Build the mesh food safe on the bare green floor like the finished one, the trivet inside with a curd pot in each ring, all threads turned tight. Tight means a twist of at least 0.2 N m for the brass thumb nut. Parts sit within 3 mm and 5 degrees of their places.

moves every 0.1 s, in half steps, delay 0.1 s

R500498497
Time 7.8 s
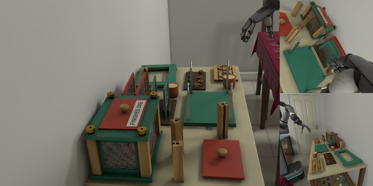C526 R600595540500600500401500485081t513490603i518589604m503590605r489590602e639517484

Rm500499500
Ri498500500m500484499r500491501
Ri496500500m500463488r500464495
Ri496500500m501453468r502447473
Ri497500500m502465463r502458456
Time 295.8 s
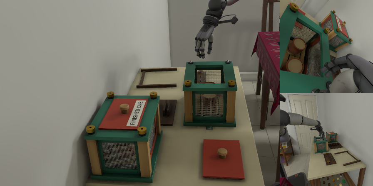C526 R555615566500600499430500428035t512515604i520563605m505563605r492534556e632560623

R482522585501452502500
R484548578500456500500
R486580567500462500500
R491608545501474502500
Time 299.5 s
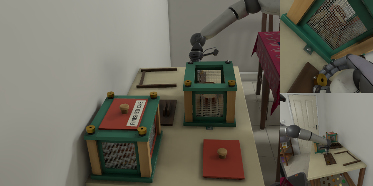C526 R550660587500600500464500407020t513522604i520554605m505554605r492534551e620580620

R503494498
R503474498
R502446499t501511497i500495499m499495498r500501498
R502414499
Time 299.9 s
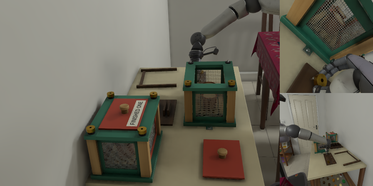C526 R550656587500600500464500407020t513522605i520554605m505554605r492534549e621579621

R502390499
R505374496t500509498i499495499m500496499r500501499
R508370491t500507499i499496499m501497499
R523374477t500508498i499495499e535468516
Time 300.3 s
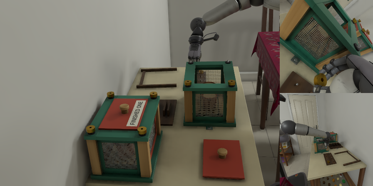C526 R550639587500600500464500407020t513522604i520555606m505554606r492536547e624573622

R539386462t501510498m500496499e540478519
R560410444t501511497i499494498m500495498
R576434428
R588458414
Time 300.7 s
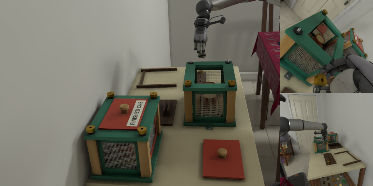C526 R557620580500600500464500407020t513522604i520555605m505554606r492536547e631569626

R593474411
R588482414500500500500
R578488424
R554498446
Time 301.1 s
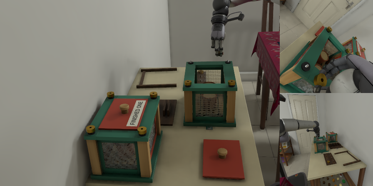C526 R572616566500600500464500407019t513522604i520554605m506554605r492536547e639569629

R531508468
R513510485t501509498i499495499
Rt501507499i499496500m499497499
Ri499496499r500500501
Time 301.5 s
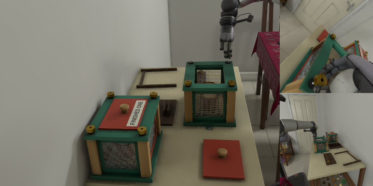C526 R578617560500600500464500407020t513522604i520555606m505554605r492536547e641570630

Rt501508498
Rm500497499
R500500500
R498506501500500497500
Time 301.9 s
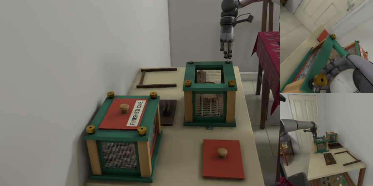C526 R578617560500600500464500407020t513522604i520555605m505554605r492536548e640570630

R496512501
R497516500500500497500
R499516498
hold
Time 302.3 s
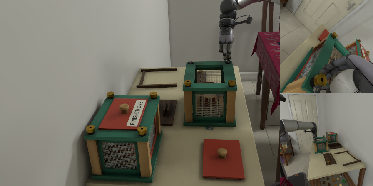C526 R577619560501600500464501407020t513522604i520555605m505554605r492536548e640570629

hold
hold
hold
R500500497501512502500
R503500498500528503500m500496499
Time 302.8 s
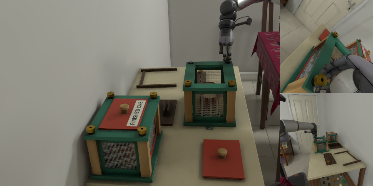C526 R577620560501600500464501407020t513522604i520555605m505554606r492536548e640570629

R503500498501560502500
R503500498501588502500t500509498
R502500499501608502500i499495499m500495498r500500499
R502500499500616503500t502510498i499494499e499494498
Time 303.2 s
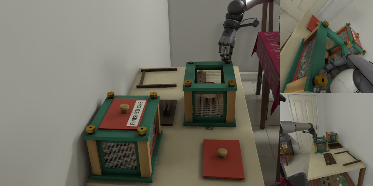C526 R577620560501600501432501426020t511523604i520555605m505555606r492536548e643572631

R500500497498622501500t503511497m500493497
R500500497498626501500i499493498
R500500497500630503500e421408440
R500498497501634502500
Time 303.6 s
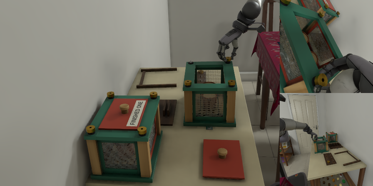C526 R578620560501600500400501499019t512523604i520554605m505554605r492536547e636563626

R499498498501618502500t501507499i499496499m500496499
R493498501500578503500t500501500i500499500m500499500
R484498502500532503500t500499500i500502500m500501500
R469498499498496501500t501499500i500504500m500503500e491506495
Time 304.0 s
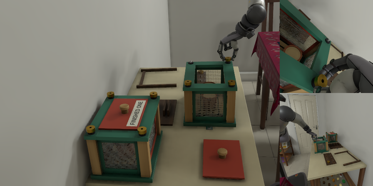C526 R577620561500600501413500550022t510519605i520554605m505554605r492536547e625552615

R458500495500476500500t501499499i500505500m500505500e496514505
R459500489500466500500t502501499i500507500m500507500r500499501
R465500491500464500500t504506499i500505500m500505500r500499504
R473500498500462500500t504511500r500498505
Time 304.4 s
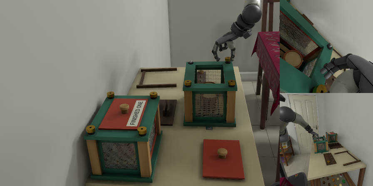C526 R571620559500600500407500536042t512507604i520562605m505561605r492535548e625554616

R481500507500462500500t502513499r500499505
R489500516500462500500t499513499i500499500r500499504
R497500520498462501500t495510499r500500503
R506500521498462501500t492508499
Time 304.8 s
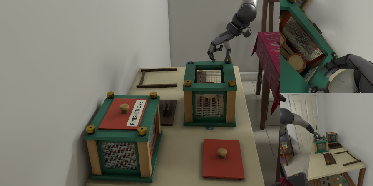C526 R569620561500600500401500515029t520520604i520562605m505562605r492534554e630558621

R515500516500462500500t490502500r500500501
R525500509500460500500t491497501
R528500496500460500500t493492501
R525500486500462500500t496489502
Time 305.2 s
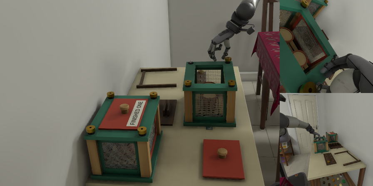C526 R571620563500600500400500493022t509527603i520561605m505562605r492534555e637564627

R520500477500462500500t499488502
R512500470500462500500t502488502
R506500465498462501500t505490501
R502500463498462501500t509494501
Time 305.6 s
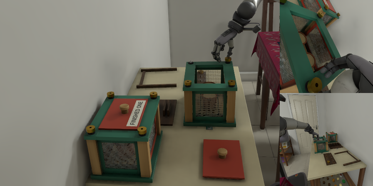C526 R574620560500600501403501474035t503514604i520561605m505562605r492534555e638566628

R499498463498462501500t511499501
R498498468500462500500t512505501
R493498475498462501500t510510500
R488500484498464501500t506512500
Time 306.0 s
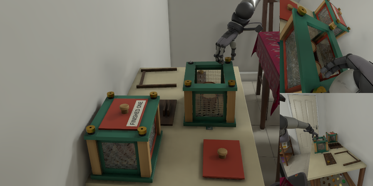C526 R574620555501600501411501454044t513505605i520561605m505562605r492534555e637564627

R484500492498464501500t502512499
R482498499498462501500t499510499
R482498506498462501500t496508499
R485498514500462503500t495505500
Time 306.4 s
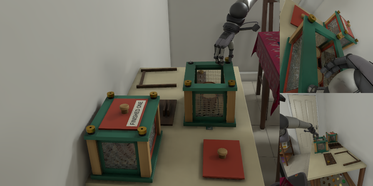C526 R572620554501600500425500434029t522520604i520561605m505562605r492534555e635564626

R494500522501462502500t493501500
R506500524500462500500t491497501
R517502522500462500500t489492502
R525502513500462500500t490487502
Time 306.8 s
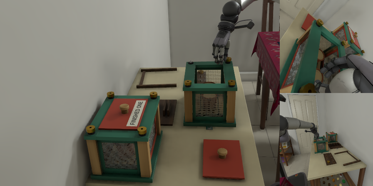C526 R571620556500600501439501421019t516530602i520561605m505562605r492534555e636566627

R530502510500462500500t494483503
R534502511500462500500t499482502
R531500514498468501500t504486501
R521498511498480501500t505494500
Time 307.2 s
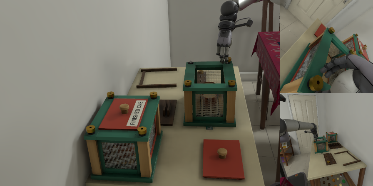C526 R576621559500600501460501408037t508512604i520561605m505562605r492534555e639570629

Rt504503500
Rt503507500
Rt502506500
hold
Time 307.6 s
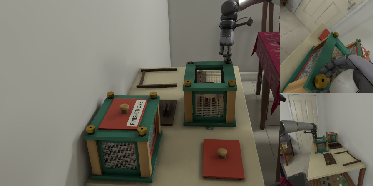C526 R578620560500600500464500407034t512515604i520561605m505562605r492534555e640571630

R501498489
R503500468
R505500451
R503500455e475484487
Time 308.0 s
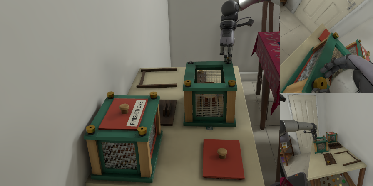C526 R578620557500600500464500407038t511511605i520561605m505562605r492534555e638569629

R499500466t502507500
R490500475t501512500
R479500483t499514499
R471500492t496513499
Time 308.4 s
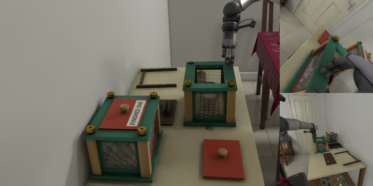C526 R577621552500600500464501407035t517514605i520561605m505562605r492534555e634567627

R467498503t494510498
R470500513t492505499
R480500523t492500499
R494500528t495496500
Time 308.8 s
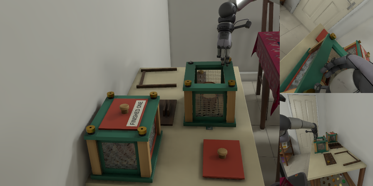C526 R573620553500600500464500407023t513526603i520561605m505562605r492534555e632566625

R507500525t497494501
R516500518t500492502
R522500508t501491502
R525500496t504491502
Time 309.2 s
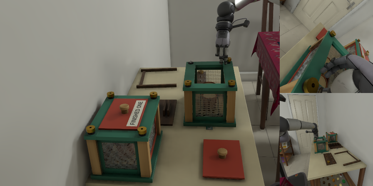C526 R573620557500600500464500407027t506522603i520561605m505562605r492534555e636568628

R527500486t507491501
R527500479t510494501
R523500474t513499501
R516498472t515505501
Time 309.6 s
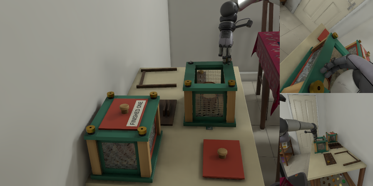C526 R576621556500600500464500407042t504507604i520561605m505562605r492534555e637569628

R508498474t513511500
R493498478t507514500
R482500483t502512499
R474500492t499508499
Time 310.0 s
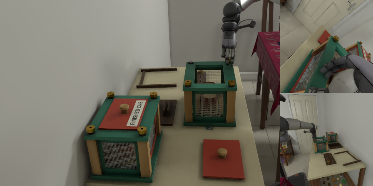C526 R577621552500600500464500407032t520517605i520561605m505562605r492534555e634567626

R471498502
R474500512t496502500
R482500522t494499501
R493502531t492496501
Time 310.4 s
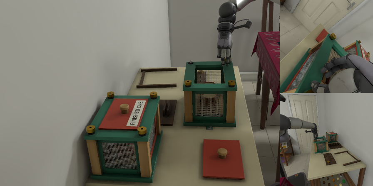C526 R573620553500600500463500407022t521527603i520561605m505562605r492534555e632566625

R505502529t490492502
R516502523t491487502
R523502513t494483503
R527502499t499481502
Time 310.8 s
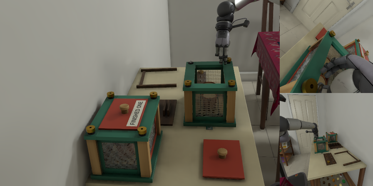C526 R573620557500600500464500407021t508528603i520561605m505562605r492534555e635567627

R529502488t503484502
R527500479t507489501
R522500476t510496501
R514500476t512502501
